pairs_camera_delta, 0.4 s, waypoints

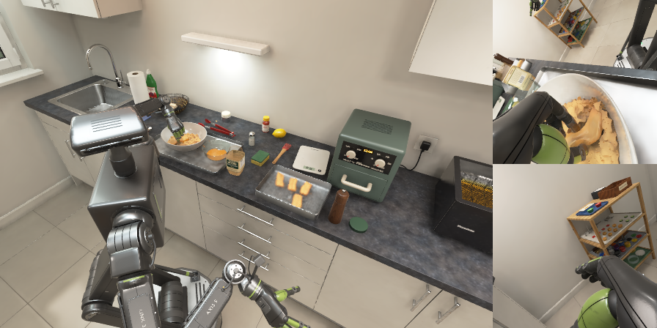R 162 416 758, 89 24 39, 16 63 -76, 96, tips 15 -12 123, 21 106 124, 4 106 126, -13 107 121, -27 101 104. L -395 -141 1528, 13 72 68, -50 -54 67, 8, tips 15 -29 124, 15 -62 126, 6 -43 71, -10 -41 63, -21 -39 57. Base. Camera 911, 1 -77 -63

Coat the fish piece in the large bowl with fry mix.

R: position x=+0 y=+0 z=+0 rotation rx=+0.0 ry=+0.0 rz=+0.1 thumb thumb_x=+0 thumb_y=-1 thumb_z=+0 index index_x=+0 index_y=+0 index_z=+0 middle middle_x=+0 middle_y=+0 middle_z=+0 ring ring_x=+0 ring_y=-1 ring_z=+0 little little_x=-1 little_y=+3 little_z=-2 | L: position x=-22 y=-14 z=-27 rotation rx=-4.1 ry=-4.3 rz=+5.9 grip=-3 thumb thumb_x=+0 thumb_y=-2 thumb_z=+0 index index_x=+0 index_y=+0 index_z=+0 middle middle_x=+0 middle_y=+0 middle_z=+3 ring ring_x=+0 ring_y=+1 ring_z=+2 little little_x=+0 little_y=+0 little_z=+2
